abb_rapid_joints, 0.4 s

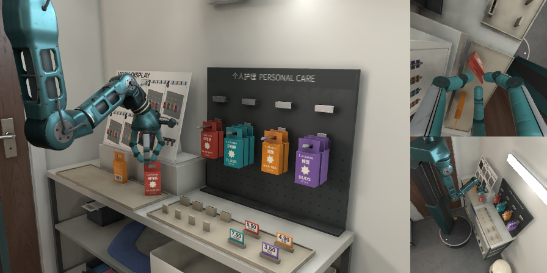R joints -48 -3 120 -14 -79 -160, 323 228 127, 0 0 -100, -90 -43 0, 24, tips 0 -21 153, 17 10 152, -17 10 152. Torso joints 840. Base. Camera 265 -838 427, 22 95 -21, 97 -23 0
MoveAbsJ [-47.8,-2.8,119.6,-14.5,-79.5,-160.0], vmax, fine, tool0;
g_MoveTo 23.9;
Set_thumb [0.0,-20.6,152.8];
Set_index [17.3,10.0,152.1];
Set_middle [-17.5,10.1,152.5];
Set_torso [839.5];
Set_base [0.0,0.0,0.0];

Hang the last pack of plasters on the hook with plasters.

MoveAbsJ [-47.9,-3.2,118.3,-14.4,-77.7,-159.8], vmax, fine, tool0;
g_MoveTo 22.7;
Set_thumb [0.0,-18.5,152.8];
Set_index [16.4,9.5,152.1];
Set_middle [-16.5,9.4,152.5];
